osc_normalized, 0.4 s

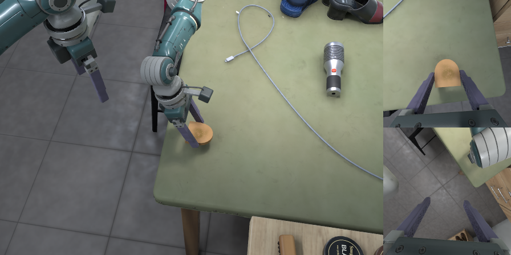R 294 -27 962, 0 2 -100, 100 3 0, 80. L 416 148 755, 26 23 -94, 67 -74 1, 59. Camera 805 -138 1569, -43 30 -85, 59 81 -1

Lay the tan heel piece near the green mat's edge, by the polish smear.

[0.000, 0.000, 0.000, 0.000, 0.000, 0.000, -1.00, 0.008, -0.266, -0.014, 0.007, -0.005, -0.363, -0.23]
